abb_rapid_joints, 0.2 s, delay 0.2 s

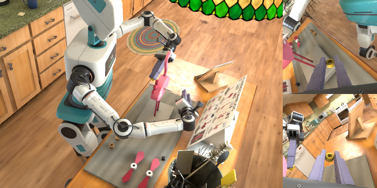R joints 68 29 -56 57 -40 77 -37, 575 -38 157, -9 98 -16, 75 -4 -66, 22. L joints 101 51 -95 103 -34 68 -103, 379 55 158, -30 -75 -59, -65 62 -45, 22. Torso joints 345. Base. Camera 480 -1229 1148, -9 75 -66, 98 20 9
T_ROB_R: MoveAbsJ [68.3,29.2,-55.7,57.4,-40.3,76.8,-37.1], vmax, fine, tool0;
T_ROB_R: g_MoveTo 22.1;
T_ROB_L: MoveAbsJ [100.7,51.4,-94.6,103.2,-33.5,67.8,-103.3], vmax, fine, tool0;
T_ROB_L: g_MoveTo 22.0;
Set_torso [345.3];
Set_base [0.0,0.0,0.0];

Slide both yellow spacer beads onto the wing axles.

T_ROB_R: MoveAbsJ [65.1,27.3,-50.3,59.3,-25.5,75.1,-18.0], vmax, fine, tool0;
T_ROB_R: g_MoveTo 0.0;
T_ROB_L: MoveAbsJ [112.6,49.8,-89.9,117.2,-46.3,56.9,-101.3], vmax, fine, tool0;
T_ROB_L: g_MoveTo 0.0;
Set_torso [346.4];
Set_base [-0.1,0.1,0.0];
